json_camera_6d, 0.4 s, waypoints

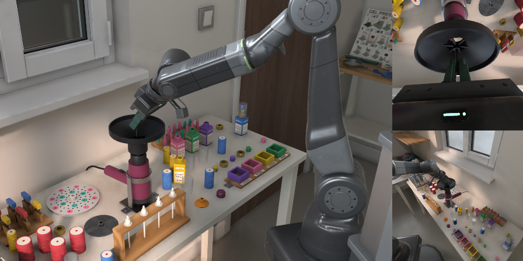R -166 -19 1253, -51 61 61, -47 39 -79, 7. Base. Camera 831, 2 -89 -46
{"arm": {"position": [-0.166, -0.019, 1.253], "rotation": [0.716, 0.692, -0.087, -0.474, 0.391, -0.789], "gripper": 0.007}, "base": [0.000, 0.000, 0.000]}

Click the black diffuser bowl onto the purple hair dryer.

{"arm": {"position": [-0.167, -0.002, 1.263], "rotation": [0.716, 0.693, -0.087, -0.474, 0.391, -0.789], "gripper": 0.000}, "base": [0.000, 0.000, 0.000]}
